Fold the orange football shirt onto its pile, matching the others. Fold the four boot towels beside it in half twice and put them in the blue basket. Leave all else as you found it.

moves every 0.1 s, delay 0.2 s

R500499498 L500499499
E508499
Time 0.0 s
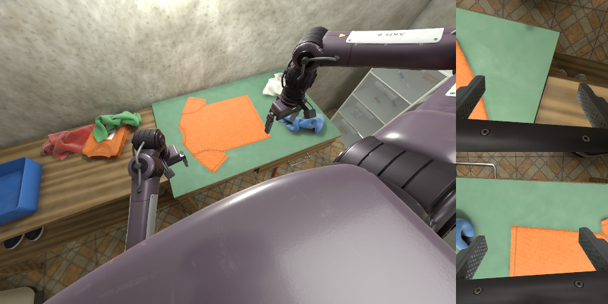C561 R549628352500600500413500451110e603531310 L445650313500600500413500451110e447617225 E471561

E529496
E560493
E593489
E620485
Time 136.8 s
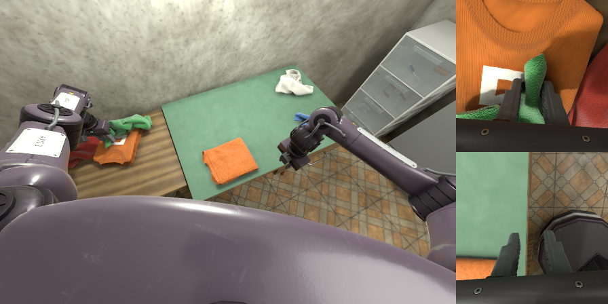C562 R558658322501600508552506415028e608582265 L357672356501600501401501489023e403571303 E510562

L499502496500500501497
hold
hold
hold
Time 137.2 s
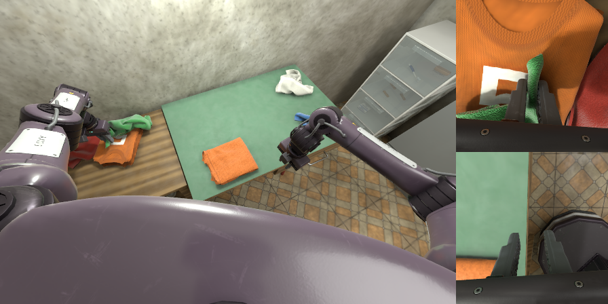C562 R558658322501600508552506415028e608582265 L357672356501600501401501489012e403571303 E510562

L499502496499500501494
L499502496499500501494
hold
hold
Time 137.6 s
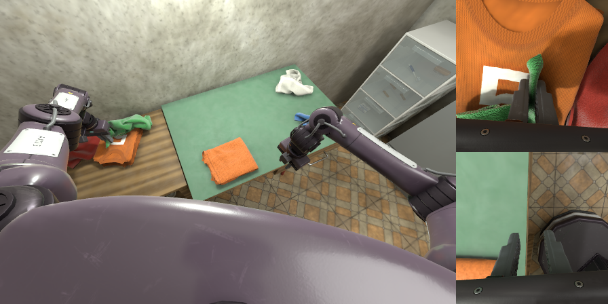C562 R558658322501600508552506415028e608582265 L357672356501600500401501489006e403572303 E510562

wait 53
L499503496e506506501
Le510510502
L499501496
L500496497
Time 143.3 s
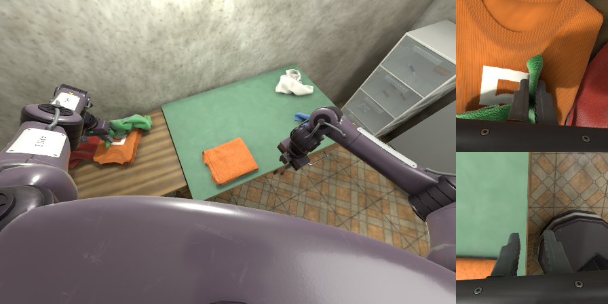C562 R558658322501600508552506415028e608582265 L357672357501600500401501489006e405573303 E510562

L501489498500499502500e504496504
L503482499500499502490e504491507
L505479498e499487505
L505483497e492485502
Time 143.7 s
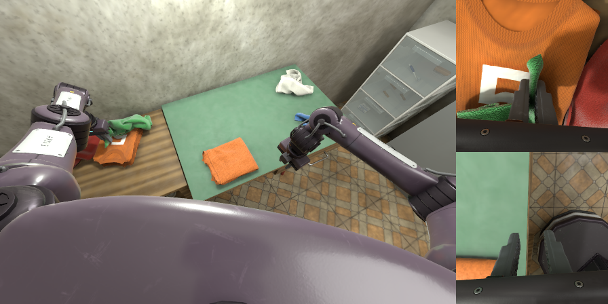C562 R558658322501600508552506415028e609582264 L357668356499600500401499488006e408572305 E510562

L504486497e488485499
R500499499 L507491495499500499500e479491489
L507491495e466496476
L503482499501500501500e464497471
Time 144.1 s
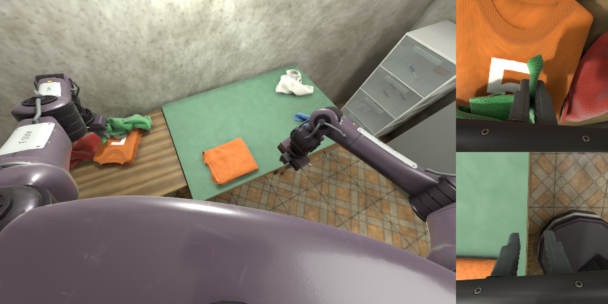C562 R558658322501600508552506415028e609582264 L359663356500600499401500488005e402567303 E510562

L504474500e474492479
L509472501502501500500
L511472502504501500500
L511471501505500501500
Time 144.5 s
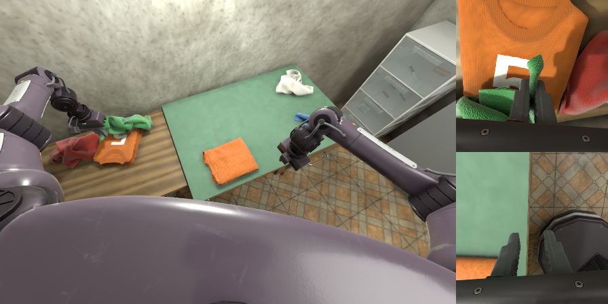C562 R558658322501600508552506415028e609582265 L360654357499600501401499488005e389563292 E510562

L511470501506500501500
L512469501507500500500
L513469501507500500500
L514468501507500501500
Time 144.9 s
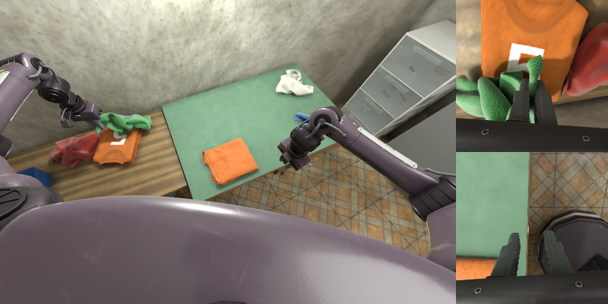C562 R558658322501600508552506415028e609581265 L364643358498600508401499488005e380558280 E510562

L515468501507500501500
L515468500507501500500
L515468499507501500500
L515467500507500501500
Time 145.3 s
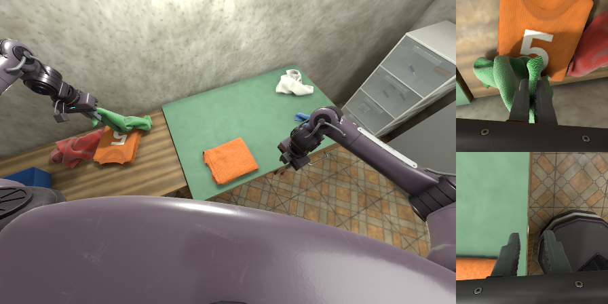C562 R558658322501600508552506415028e609582265 L369629359497598519401499488005e375551272 E510562

L516468500507500501500
L516468500507500501500
L516469499506500501500
L517469499505500500500
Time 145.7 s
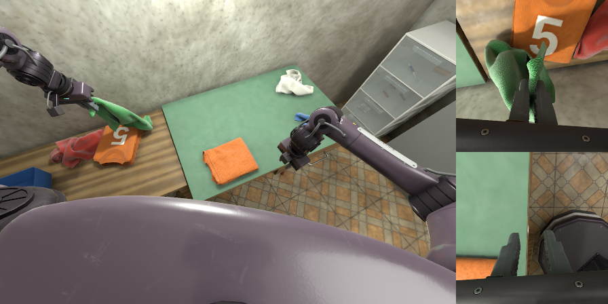C562 R558658322501600508552506415028e609582265 L377613359495595530401499488005e372544265 E510562

L517470499504500500500
L517471499504500501500
L517472498504500501500
L518473498504500500500
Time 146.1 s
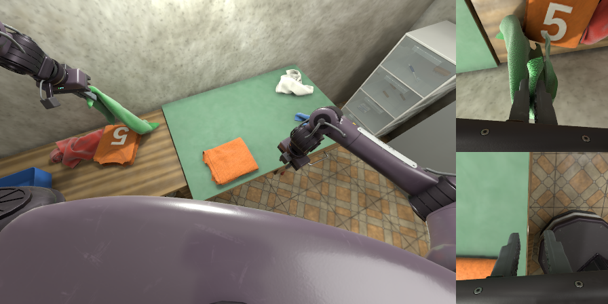C562 R558658322501600508552506415028e609582265 L383602360495593536401499488005e372542263 E510562

L518474498504500500500
L516478497503500500500
L510486497502500500500
L505491498
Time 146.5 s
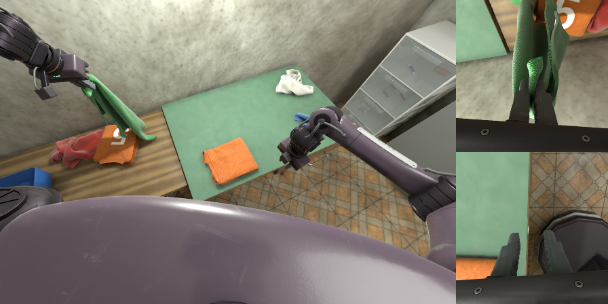C562 R558658322501600508552506415028e609582265 L391590359495591542401500488005e372541263 E510562

L504494499501500501500e500501503
L505494499e500501503
L505493498501500500500e500501501
Re499500502 L505493498501500500500e501486498
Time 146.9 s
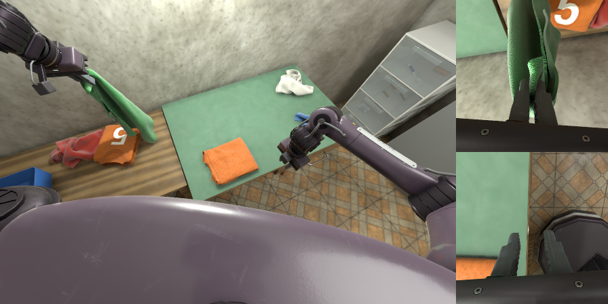C562 R558658322501600508552506415028e609582265 L393588359494590543401499487005e372541263 E510562

L505493499501500501500e501483499
L510490499501501501500e502476499
L517481500503501501500e503469498
L523476499504502501500e505466499
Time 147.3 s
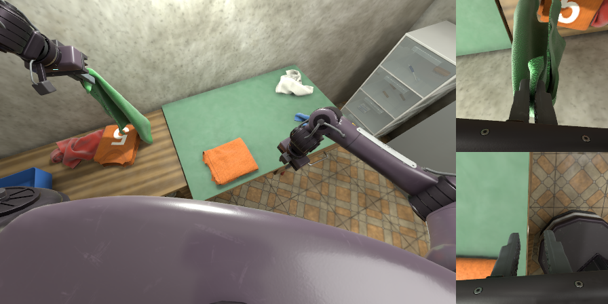C562 R558658322501600508552506415028e609581265 L393585359494590544401500486005e372537261 E510562

L520479497503501501500e505471497
L513482497503500500500e506474496
L511485497503500500500e507473495
L508488497e506479497
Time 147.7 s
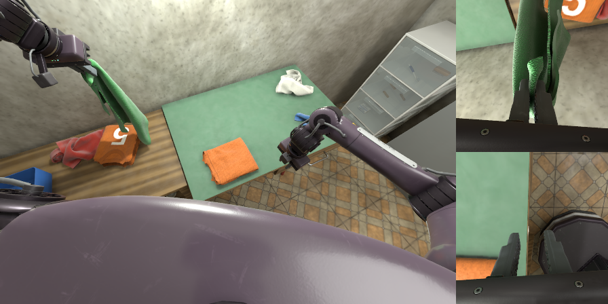C562 R558658322501600508552506415028e609581265 L401577359493588548401499488005e373524260 E510562

L505494498e504489500
L502498498e502496501
hold
hold
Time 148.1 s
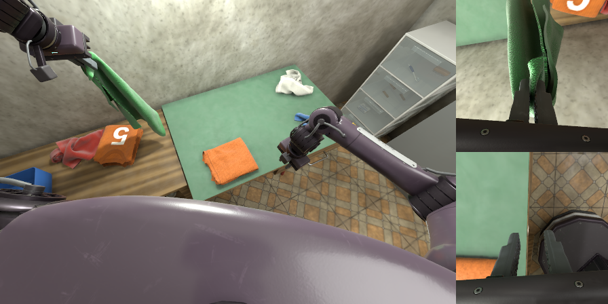C562 R558658322501600508552506415028e609581265 L404574359493587549401499488005e375518259 E510562

L500499498
hold
hold
hold
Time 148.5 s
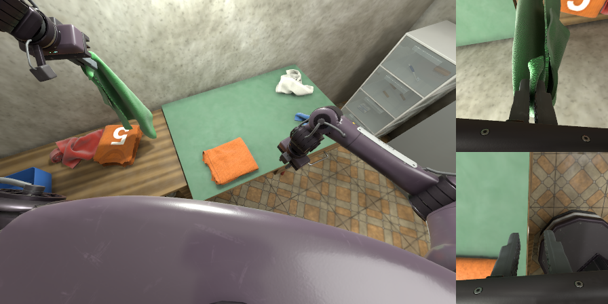C562 R558658322501600508552506415028e609581265 L404574359493587549401500488005e375518258 E510562

hold
hold
hold
hold
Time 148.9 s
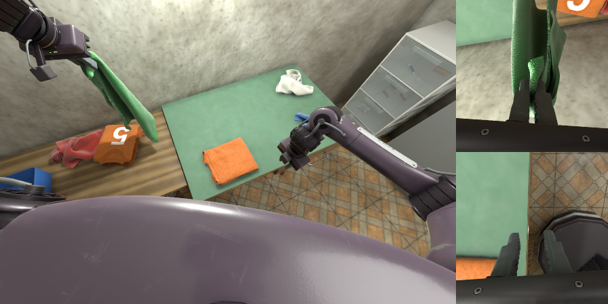C562 R558658322501600508552506415028e609581265 L404574359493587549401500488005e375518258 E510562

hold
hold
hold
hold
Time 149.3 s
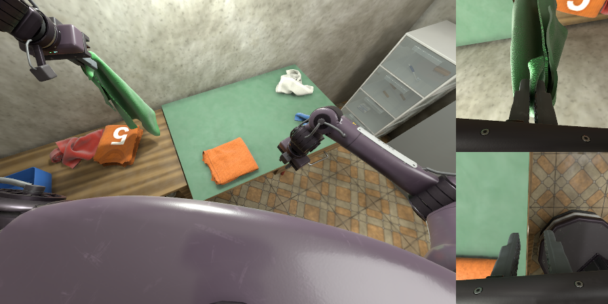C562 R558658322501600508552506415028e609581265 L403574359493587549401500488005e375518258 E510562

hold
hold
hold
hold
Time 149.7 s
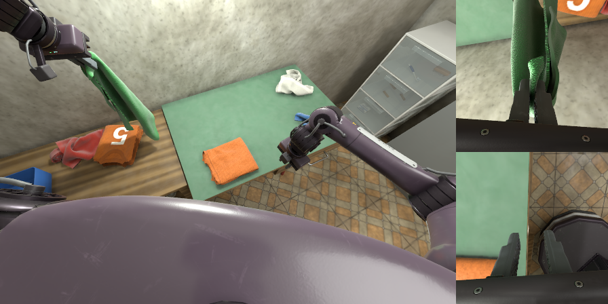C562 R558658322501600508552506415028e609581265 L403574359493587549401500488005e375518258 E510562

hold
hold
hold
hold
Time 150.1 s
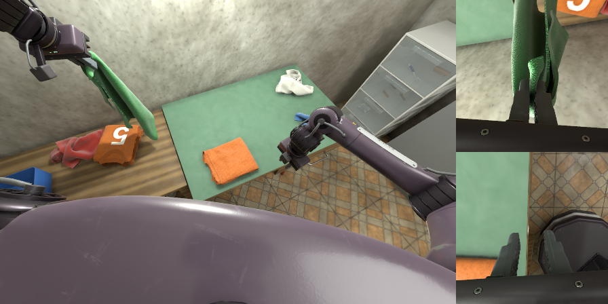C562 R558658322501600508552506415028e609581265 L403574359493587549401500488005e375518258 E510562

hold
hold
hold
hold
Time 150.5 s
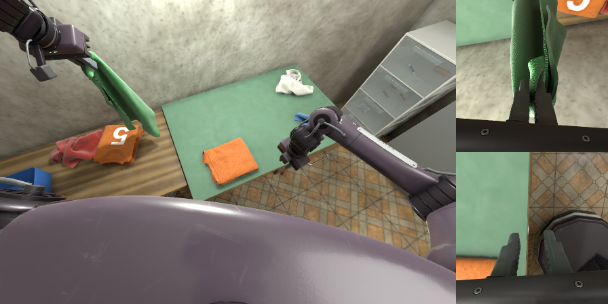C562 R558658322501600508552506415028e609581265 L403574359493587549401500488005e375518258 E510562

hold
hold
hold
hold
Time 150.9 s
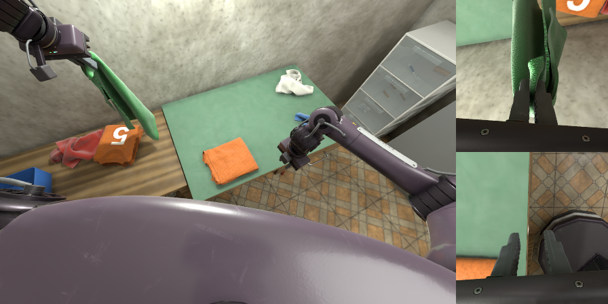C562 R558658322501600508552506415028e609581265 L403574359493587549401500488005e375518258 E510562

hold
hold
hold
hold
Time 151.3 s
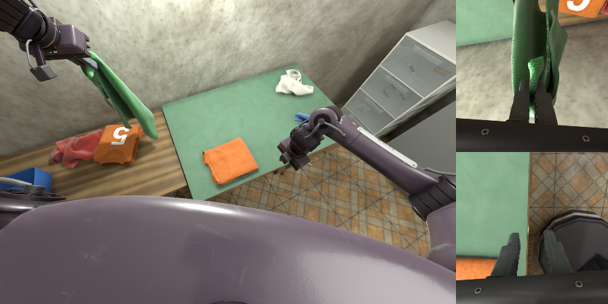C562 R558658322501600508552506415028e609581265 L403574359493587549401500488005e375518258 E510562

hold
hold
hold
hold
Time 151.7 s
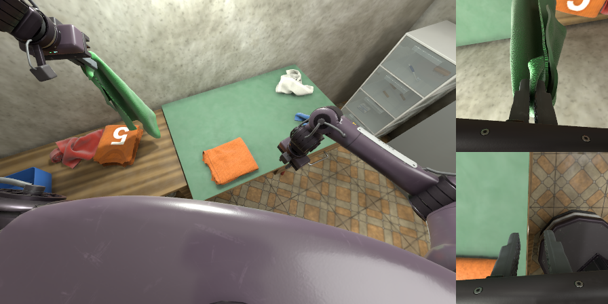C562 R558658322501600508552506415028e609581265 L403574359493587549401500488005e375518258 E510562

hold
hold
hold
hold
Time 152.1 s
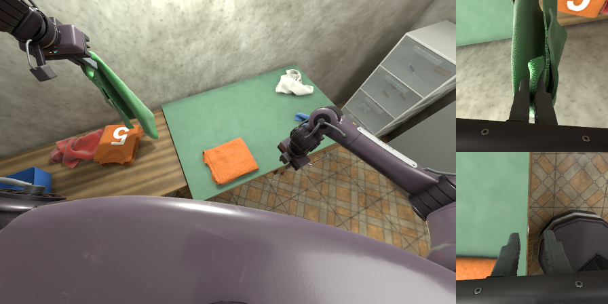C562 R558658322501600508552506415028e609581265 L403574359493587549401500488005e375518258 E510562

hold
hold
hold
hold
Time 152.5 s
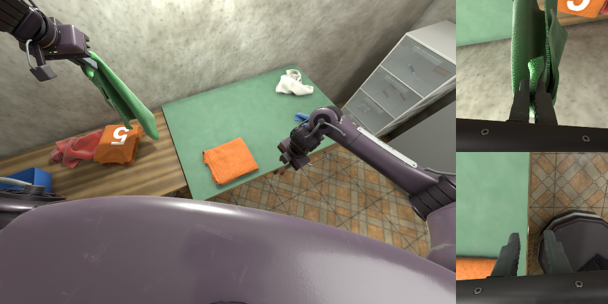C562 R558658322501600508552506415028e609581265 L403574359493587549401500488005e375518258 E510562

hold
hold
hold
hold
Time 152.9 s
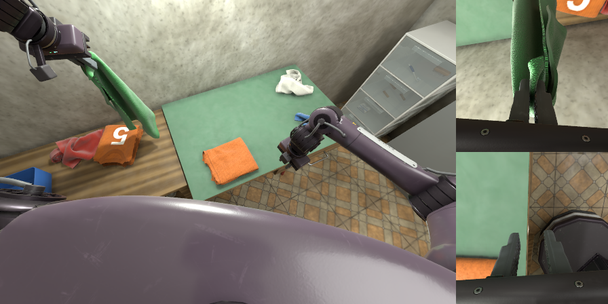C562 R558658322501600508552506415028e609581265 L403574359493587549401500488005e375518258 E510562

hold
hold
hold
hold
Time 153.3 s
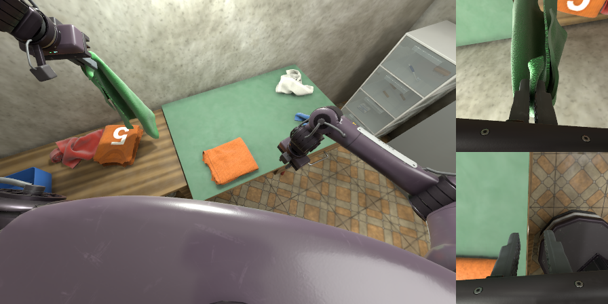C562 R558658322501600508552506415028e609581265 L403574359493587549401500488005e375518258 E510562

hold
hold
hold
hold
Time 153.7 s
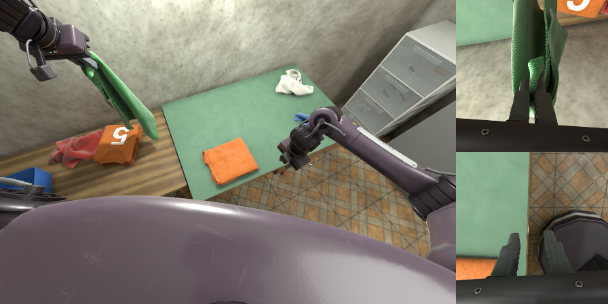C562 R558658322501600508552506415028e609581265 L403574359493587549401500488005e375518258 E510562

hold
hold
hold
hold
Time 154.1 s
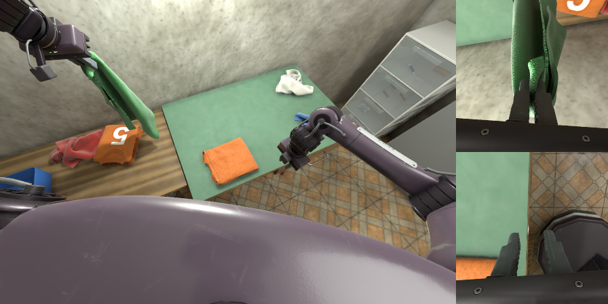C562 R558658322501600508552506415028e609581265 L403574359493587549401500488005e375518258 E510562

B501498500
B505492501
B510485501
B514477502
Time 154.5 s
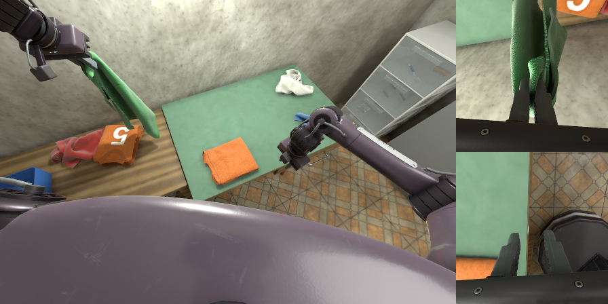C562 R558657322501600508552506415028e610581266 L404574359494587549401500488005e377518259 E510562

B518471502
B522465503
B526459503
B528454503
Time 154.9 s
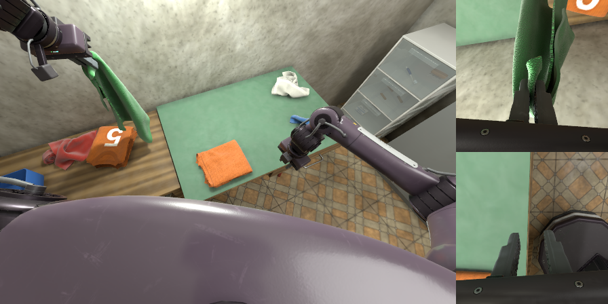C562 R559658322501600508552506415028e612581266 L404574359493587549401499488005e378518260 E510562

B531451504
B533448504
B535445504
B536442504
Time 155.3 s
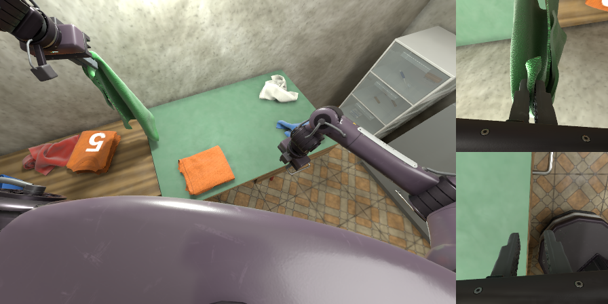C562 R558658322501600508552506415028e612581267 L404574359493587549401500488005e379518260 E510562

B537441505
B537441505
B537442504
B535444504
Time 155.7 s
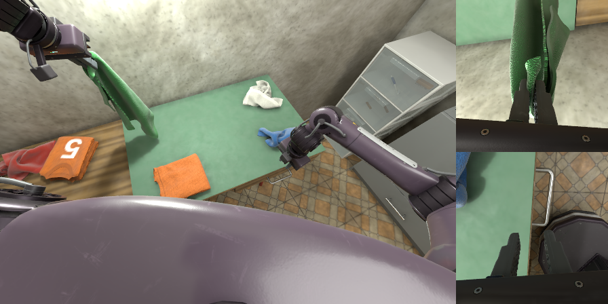C562 R558658322501600508552506415028e612581267 L404574359493587549401499488005e379518260 E510562

B534447504
B532450504
B529454504
B526459503
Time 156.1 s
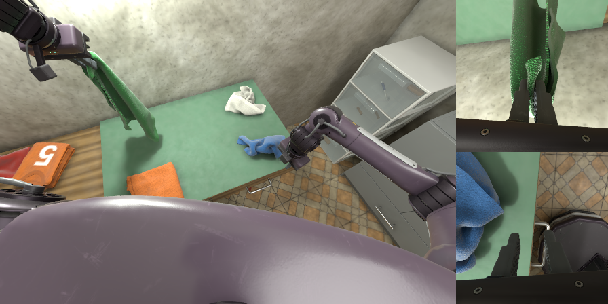C562 R558658322501600508552506415028e611581266 L403574359493587549401499488005e377518259 E510562

B522464502
B519470502
B515476502
B510483502
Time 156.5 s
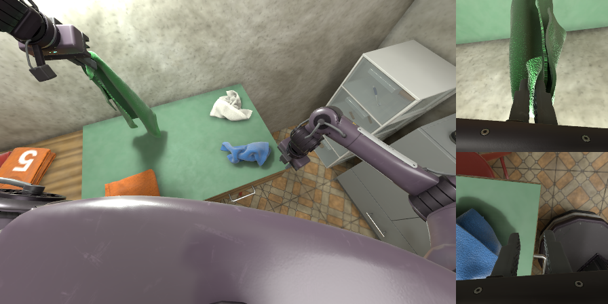C562 R558658322501600508552506415028e608581265 L403573358493587549401499488005e374518258 E510562

B506490501
hold
hold
hold
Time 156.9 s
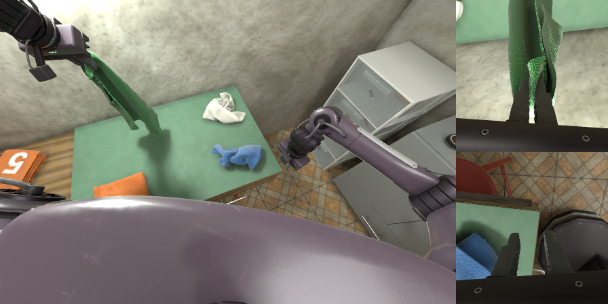C562 R557658322501600508552506415028e608581265 L403573358493587549401499488005e374518258 E510562

hold
hold
hold
hold
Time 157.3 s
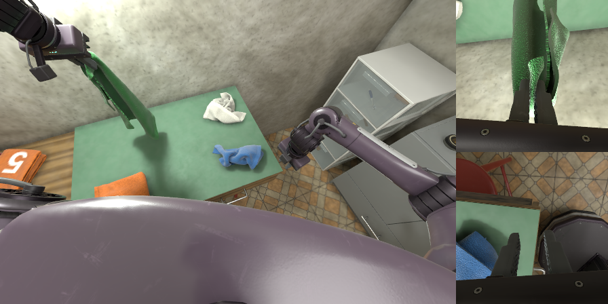C562 R558658322501600508552506415028e609581265 L404574359494587549401500488005e375518259 E510562

hold
hold
hold
hold
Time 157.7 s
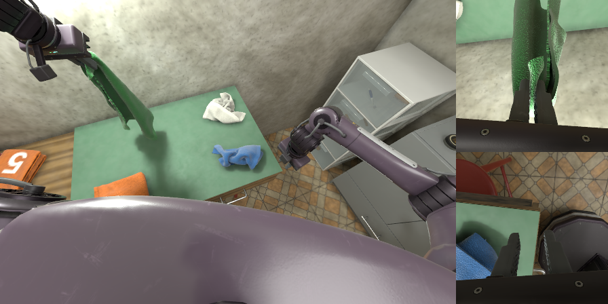C562 R558658322501600508552506415028e609581265 L403574359493587549401499488005e375518258 E510562

hold
hold
hold
hold
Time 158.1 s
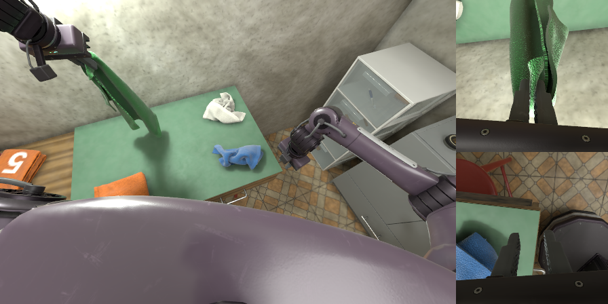C562 R558658322501600508552506415028e609581265 L404574359493587549401499488005e375518258 E510562

hold
hold
hold
hold
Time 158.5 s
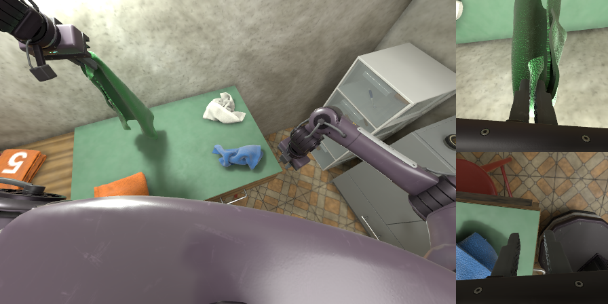C562 R558658322501600508552506415028e609581265 L404574359493587549401499488005e375518258 E510562

hold
hold
hold
hold
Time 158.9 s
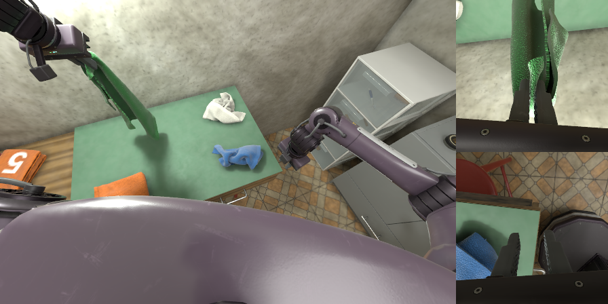C562 R558658322501600508552506415028e609581265 L404574359493587549401499488005e375518258 E510562

hold
hold
hold
hold
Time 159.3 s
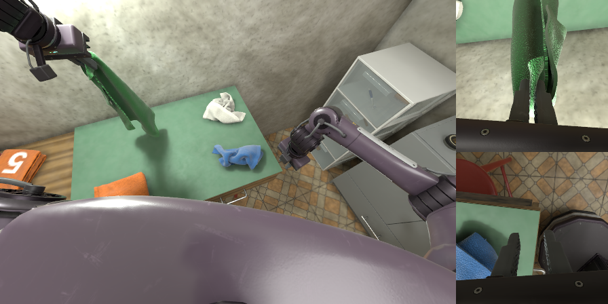C562 R558658322501600508552506415028e609581265 L404574359493587549401499488005e375518258 E510562

hold
hold
hold
hold
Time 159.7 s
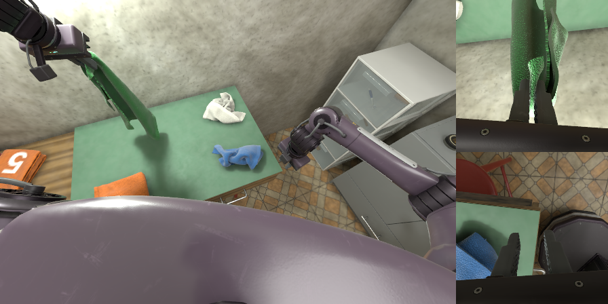C562 R558658322501600508552506415028e609581265 L404574359493587549401499488005e375518258 E510562

hold
hold
hold
hold
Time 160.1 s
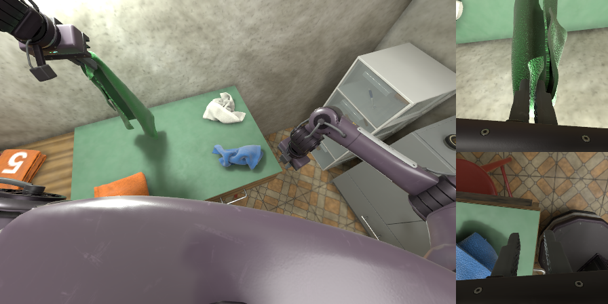C562 R558658322501600508552506415028e609581265 L404574359493587549401499488005e375518258 E510562

hold
hold
hold
hold
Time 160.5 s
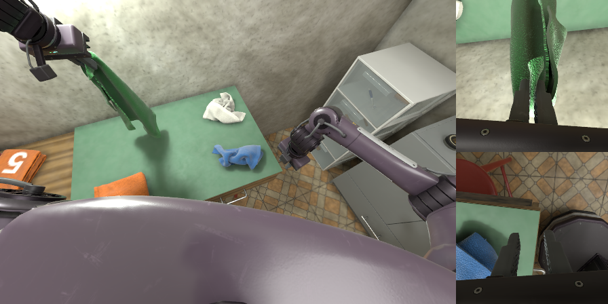C562 R558658322501600508552506415028e609581265 L404574359493587549401499488005e375518258 E510562

hold
hold
hold
hold
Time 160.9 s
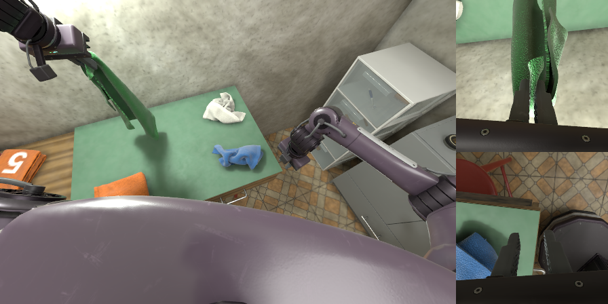C562 R558658322501600508552506415028e609581265 L404574359493587549401499488005e375518258 E510562

hold
hold
hold
hold
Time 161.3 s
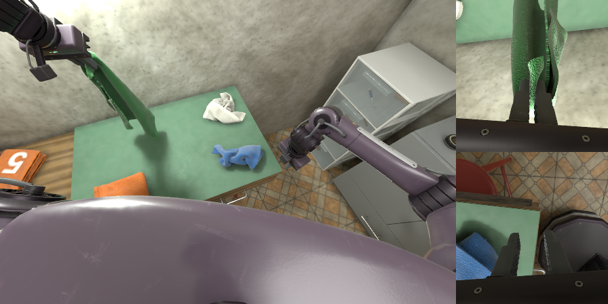C562 R558658322501600508552506415028e609581265 L404574359493587549401499488005e375518258 E510562

hold
hold
hold
hold
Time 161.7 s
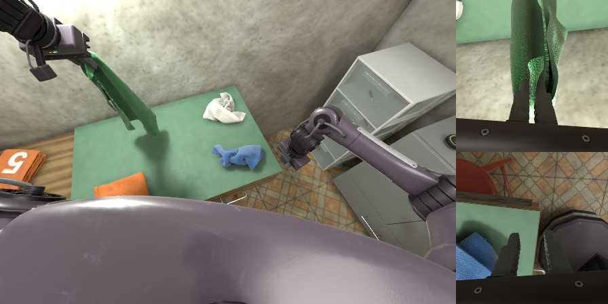C562 R558658322501600508552506415028e609581265 L404574359493587549401499488005e375518258 E510562

hold
hold
hold
hold
